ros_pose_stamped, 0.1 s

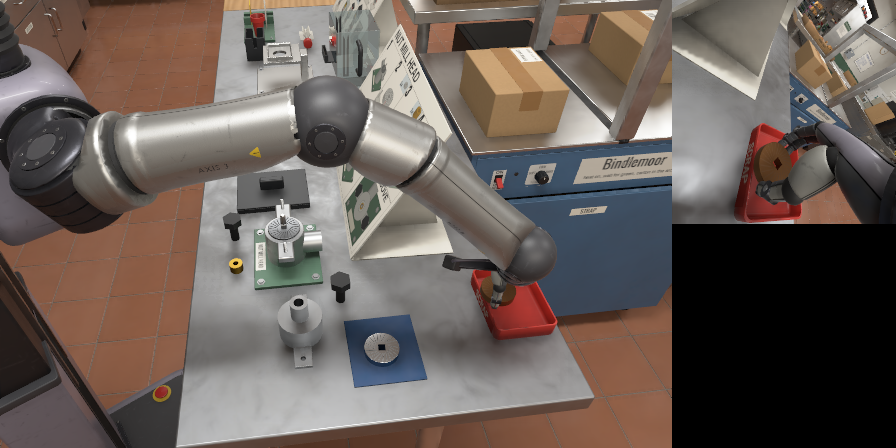R 553 -415 866, 0 0 -100, 86 51 0, 48, tips 13 8 104, 20 69 105, 5 68 105, -8 36 47. Base. Camera 40 -691 1491, 43 60 -68, 81 -59 -1
pose: {position: {x: 0.5528, y: -0.4149, z: 0.8656}, orientation: {x: 0.493, y: 0.870, z: 0.000, w: 0.000}}
gripper: {position: 0.0476}
thumb: {thumb_x: 0.0129, thumb_y: 0.0084, thumb_z: 0.1044}
index: {index_x: 0.0195, index_y: 0.0689, index_z: 0.1051}
middle: {middle_x: 0.0048, middle_y: 0.0682, middle_z: 0.1053}
ring: {ring_x: -0.0084, ring_y: 0.0361, ring_z: 0.0473}
base: {forward: 0.0000, left: 0.0000, turn_left: 0.000}

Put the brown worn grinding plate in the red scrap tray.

pose: {position: {x: 0.5524, y: -0.4149, z: 0.8666}, orientation: {x: 0.493, y: 0.870, z: 0.001, w: -0.001}}
gripper: {position: 0.0326}
thumb: {thumb_x: 0.0138, thumb_y: 0.0270, thumb_z: 0.1015}
index: {index_x: 0.0187, index_y: 0.0602, index_z: 0.1041}
middle: {middle_x: 0.0049, middle_y: 0.0585, middle_z: 0.1033}
ring: {ring_x: -0.0084, ring_y: 0.0361, ring_z: 0.0472}
base: {forward: 0.0282, left: -0.0126, turn_left: 0.000}
